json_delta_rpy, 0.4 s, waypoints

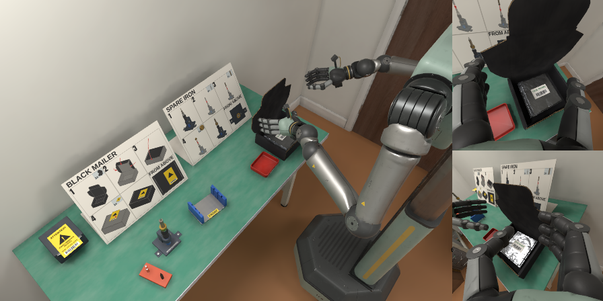R 524 -125 263, 69 65 -32, 63 -76 -16, 41, tips 0 -32 145, 23 26 146, 0 27 147, -23 26 147. L 524 107 212, 77 -41 -49, -43 -90 7, 126, tips 0 78 144, 23 -75 146, 0 -76 146, -23 -75 146. Base. Camera 33 997 1232, 41 -47 -78, -75 -66 0

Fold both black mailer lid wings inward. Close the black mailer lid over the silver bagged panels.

{"right": {"rotation": {"roll": -0.2, "pitch": 0.5, "yaw": 0.8}, "thumb": {"thumb_x": 0.0, "thumb_y": 2.4, "thumb_z": 0.0}, "index": {"index_x": 0.0, "index_y": 1.1, "index_z": 0.3}, "middle": {"middle_x": 0.0, "middle_y": 1.4, "middle_z": 0.4}, "ring": {"ring_x": 0.0, "ring_y": 1.4, "ring_z": 0.2}}, "left": {"position": {"x": 0.2, "y": 48.2, "z": 50.0}, "rotation": {"roll": -8.0, "pitch": -6.3, "yaw": -11.1}, "thumb": {"thumb_x": 0.0, "thumb_y": 0.4, "thumb_z": 0.0}, "index": {"index_x": 0.0, "index_y": 0.3, "index_z": 0.2}, "ring": {"ring_x": 0.0, "ring_y": -1.0, "ring_z": 0.0}}, "base": {"forward": 0.0, "left": -0.5, "turn_left": 0.0}}
